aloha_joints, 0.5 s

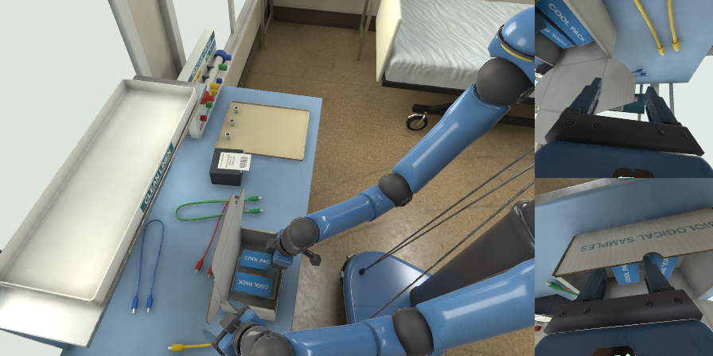R joints -29 28 76 -13 -88 38, 607 25 912, 34 -6 -94, 18 98 0, 62. L joints 11 35 80 32 -86 -46, 725 225 1039, 51 -43 -74, 64 76 0, 76. Torso joints 722. Base. Camera 622 399 1860, 0 -58 -81, -100 0 1
[0.196, 0.603, 1.394, 0.551, -1.495, -0.796, 0.80, -0.513, 0.483, 1.328, -0.222, -1.540, 0.671, 0.66, 0.722, 0.000, 0.000, 0.000]

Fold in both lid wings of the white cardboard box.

[0.195, 0.603, 1.394, 0.550, -1.495, -0.795, 0.80, -0.424, 0.440, 1.635, -0.183, -1.656, 0.413, 0.72, 0.722, 0.000, 0.000, 0.000]
